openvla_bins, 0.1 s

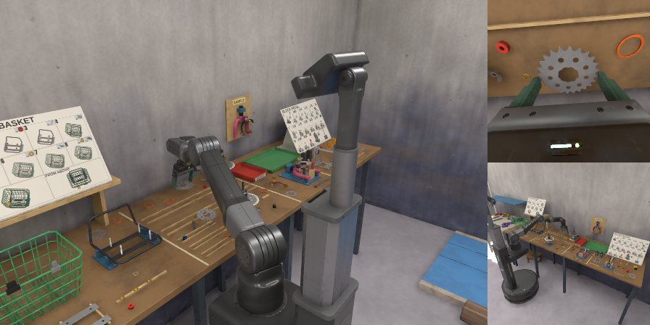R -302 100 1775, -22 82 54, -64 30 -71, 97. Base. Camera 812, -1 -93 -38

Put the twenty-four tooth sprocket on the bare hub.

139 119 113 128 125 127 202 128 128 128
